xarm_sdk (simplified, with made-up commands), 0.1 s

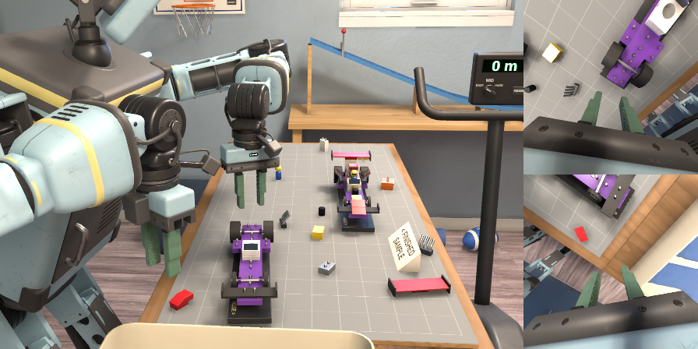R 333 -283 143, 0 0 -100, 85 -53 0, 38. L 375 78 96, 0 0 -100, -84 -54 0, 32. Base. Camera 632 -934 528, -21 92 -34, 98 22 -1
right.set_servo_cartesian([333.2, -283.0, 143.0, 179.9, 0.1, 58.1])
right.set_gripper_position(290)
left.set_servo_cartesian([374.9, 78.4, 95.6, 179.8, 0.1, -57.3])
left.set_gripper_position(250)
base.move(0.0, 0.0, 0.0)

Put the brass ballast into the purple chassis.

right.set_servo_cartesian([333.2, -282.8, 143.1, 179.8, 0.1, 58.1])
left.set_servo_cartesian([358.6, 142.8, 91.6, 179.8, 0.1, -48.3])
base.move(-0.1, -0.1, 0.0)
